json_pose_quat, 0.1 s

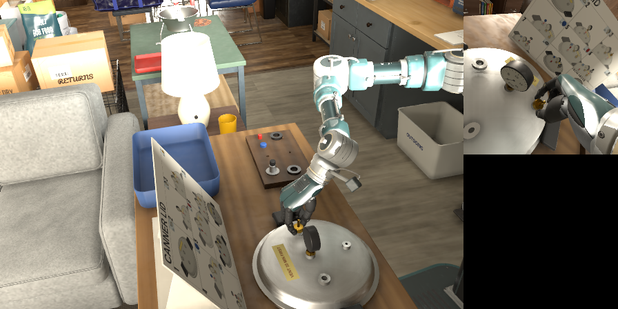R 611 -33 63, 0 0 -100, 100 -1 0, 8, tips 6 30 125, 23 60 126, 6 45 70, -10 42 62, -21 41 56. Base. Camera 988 662 829, -25 -79 -57, -94 34 -6
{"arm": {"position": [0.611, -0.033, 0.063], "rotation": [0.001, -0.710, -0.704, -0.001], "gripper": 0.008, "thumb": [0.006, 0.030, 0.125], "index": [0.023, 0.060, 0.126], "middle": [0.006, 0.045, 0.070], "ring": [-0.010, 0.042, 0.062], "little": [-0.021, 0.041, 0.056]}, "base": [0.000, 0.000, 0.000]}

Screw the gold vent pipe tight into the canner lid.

{"arm": {"gripper": 0.000, "thumb": [0.019, 0.045, 0.120], "index": [0.019, 0.047, 0.120], "middle": [0.006, 0.045, 0.069], "ring": [-0.010, 0.042, 0.063], "little": [-0.022, 0.041, 0.056]}}
